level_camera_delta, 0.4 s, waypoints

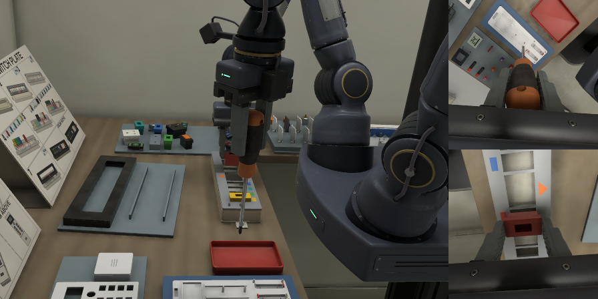R 55 442 1049, 0 100 1, -100 0 -9, 45. L 54 249 626, 0 100 1, 73 -1 69, 33. Base. Camera 529, 3 38 92, 100 -7 0

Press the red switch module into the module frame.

R500502501500500500490 L500500500500500500467 B500500500
